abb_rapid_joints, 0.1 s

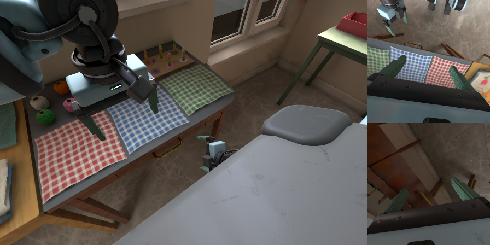R joints 21 55 -42 134 -10 -64 -2, 375 -259 681, 69 2 -72, -69 32 -65, 110. L joints 131 3 -84 92 -79 96 -89, 427 -68 982, 0 0 -100, 0 100 0, 110. Torso joints 360. Base. Head -35 53. Camera 191 -43 1252, 49 -34 -80, -58 -82 0
T_ROB_R: MoveAbsJ [20.5,55.3,-41.9,134.3,-10.4,-63.6,-2.1], vmax, fine, tool0;
T_ROB_R: g_MoveTo 110.0;
T_ROB_L: MoveAbsJ [130.8,2.6,-84.4,92.1,-79.3,95.6,-89.4], vmax, fine, tool0;
T_ROB_L: g_MoveTo 110.0;
Set_torso [360.2];
Set_base [0.0,0.0,0.0];
Set_head [-35.3,53.4];

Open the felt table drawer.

T_ROB_R: MoveAbsJ [20.4,48.7,-44.2,133.0,-20.7,-64.2,-8.8], vmax, fine, tool0;
T_ROB_L: MoveAbsJ [130.7,2.6,-84.5,92.1,-79.4,95.5,-89.4], vmax, fine, tool0;
Set_torso [361.1];
Set_base [0.0,0.2,0.0];
